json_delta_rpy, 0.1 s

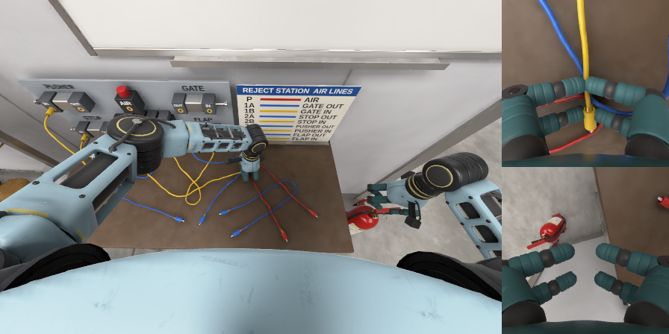R 288 -387 130, 0 0 -100, 29 96 0, 20, tips 19 -18 109, 19 18 109, -19 18 109, -19 -18 109. L 447 24 3, -3 12 -99, 97 25 0, 0, tips 19 5 109, 19 -6 108, -19 -7 107, -19 17 105. Base. Head 1 62. Camera 118 -1 676, 47 1 -88, 2 -100 0

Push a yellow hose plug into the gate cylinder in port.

{"left": {"position": {"x": -1.7, "y": 5.3, "z": 21.1}, "rotation": {"roll": -0.4, "pitch": -0.2, "yaw": 5.2}}}
